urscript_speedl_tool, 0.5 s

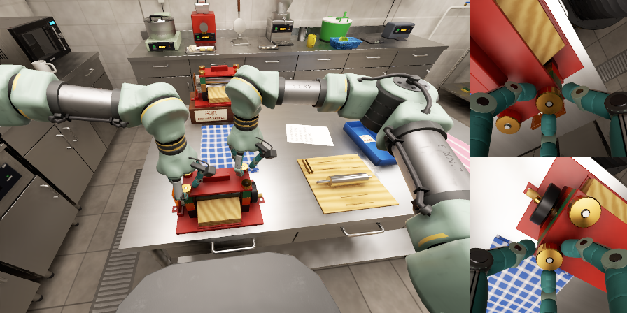R 26 415 378, 0 100 0, -99 0 -16, 33, tips 0 -25 147, 21 12 146, -21 12 146. L -133 416 299, 0 100 0, 5 0 -100, 33, tips 0 25 146, 21 -12 147, -21 -12 147. Base. Head -7 45. Camera 571, 0 71 71, 100 0 0

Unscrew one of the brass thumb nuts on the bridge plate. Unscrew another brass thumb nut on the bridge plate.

speedl(in_tool([0.001, 0.000, 0.000, 0.00, 0.00, 0.28]), a=5) # right
rq_move(196) # right
set_thumb([0.000, 0.000, 0.000]) # right
set_index([0.000, 0.000, 0.000]) # right
set_middle([0.000, 0.000, 0.000]) # right
speedl(in_tool([0.000, 0.000, 0.000, 0.00, 0.00, 0.28]), a=5) # left
rq_move(195) # left
set_thumb([0.000, 0.000, 0.000]) # left
set_index([0.000, 0.000, 0.000]) # left
set_middle([0.000, 0.000, 0.000]) # left
set_base([0.000, 0.000, 0.000])
set_head([0.00, 0.00])
